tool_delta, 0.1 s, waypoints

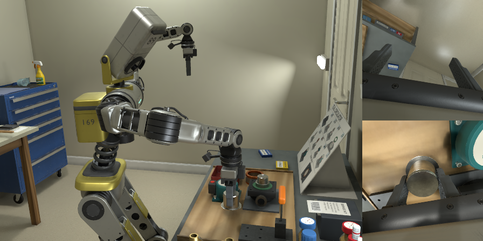R 142 547 1052, 0 100 0, 29 0 96, 52. L 28 211 1773, 0 100 0, 0 0 100, 110. Base. Camera 615, -1 25 97, 100 4 0

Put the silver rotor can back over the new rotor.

R494507436500501499490 L500500500 B500500500
